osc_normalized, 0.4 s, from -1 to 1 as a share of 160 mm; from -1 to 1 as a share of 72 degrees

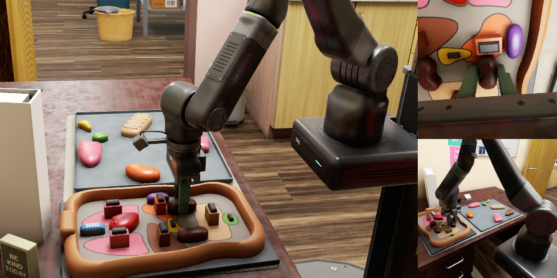R 530 155 792, 0 0 -100, 1 -100 0, 31. Camera 750 1120 1401, -25 -87 -42, -97 25 5

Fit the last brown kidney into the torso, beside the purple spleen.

[-0.005, 0.002, -0.071, 0.000, 0.000, 0.000, 1.00]
